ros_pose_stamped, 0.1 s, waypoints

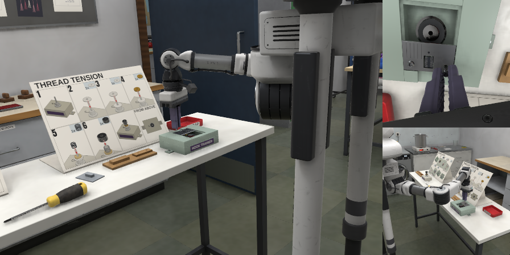R 717 -167 926, 1 -1 -100, -20 98 -1, 8. Camera -114 725 1259, 63 -73 -28, -77 -63 -7
pose: {position: {x: 0.7167, y: -0.1666, z: 0.9257}, orientation: {x: -0.099, y: 0.995, z: -0.004, w: 0.004}}
gripper: {position: 0.0077}

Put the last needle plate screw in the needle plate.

pose: {position: {x: 0.7180, y: -0.1682, z: 0.9157}, orientation: {x: -0.092, y: 0.996, z: -0.003, w: 0.003}}
gripper: {position: 0.0002}
